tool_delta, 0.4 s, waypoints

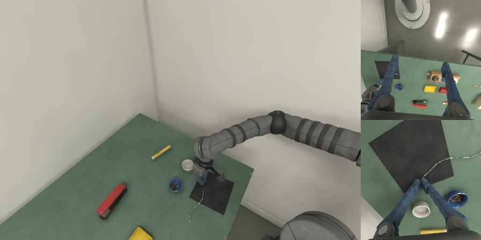R 90 770 392, 0 100 -1, -68 -1 -73, 0. L 197 558 55, 0 100 0, -57 0 -82, 124. Camera 1635, -1 69 72, 100 1 0

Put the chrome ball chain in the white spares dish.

R500499501500500500517 L500500500
